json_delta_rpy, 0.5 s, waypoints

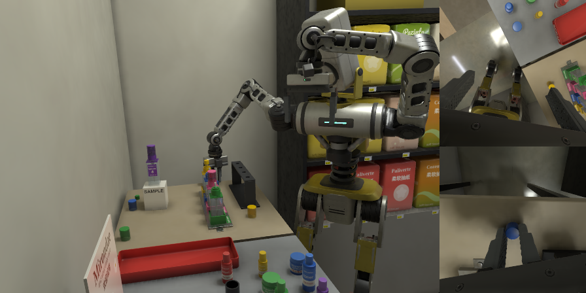R 3 -573 843, 0 0 -100, -81 58 0, 19. L 404 -10 1237, 0 0 -100, 0 -100 0, 110. Base. Camera 1290 244 1395, -83 -51 -24, -51 86 -5

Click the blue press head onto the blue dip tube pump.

{"right": {"position": {"x": 10.5, "y": -4.2, "z": 23.5}, "rotation": {"roll": 0.1, "pitch": -0.1, "yaw": 0.5}, "grip": 0.08}}
